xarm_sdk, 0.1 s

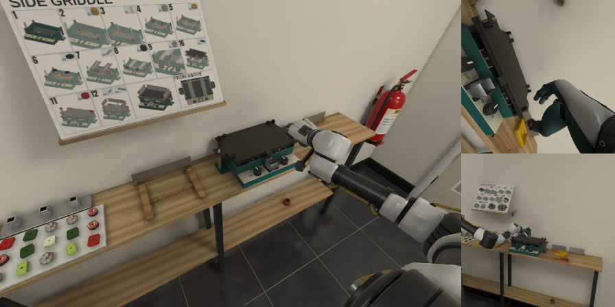R 510 -568 193, 43 -52 -74, 90 25 34, 41, tips 15 19 124, 24 75 126, 6 75 126, -10 40 66, -22 39 60. Base. Head -28 40. Camera 73 -46 662, 67 -36 -65, -47 -88 0
arm.set_servo_cartesian([509.6, -567.5, 193.2, 155.0, 35.6, 90.5])
arm.set_gripper_position(362)
arm.move_thumb(15.1, 18.9, 124.4)
arm.move_index(24.0, 74.8, 125.6)
arm.move_middle(6.1, 74.8, 125.6)
arm.move_ring(-10.1, 40.0, 66.0)
arm.move_little(-21.5, 39.1, 59.7)
base.move(0.0, 0.0, 0.0)
head.move(-27.9, 39.9)

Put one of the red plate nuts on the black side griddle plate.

arm.set_servo_cartesian([487.4, -563.7, 151.2, 162.2, 22.4, 86.0])
arm.move_thumb(15.5, 19.0, 124.6)
arm.move_index(23.7, 75.0, 125.7)
arm.move_middle(6.8, 75.0, 125.2)
arm.move_ring(-10.1, 40.0, 66.3)
arm.move_little(-21.0, 39.1, 59.1)
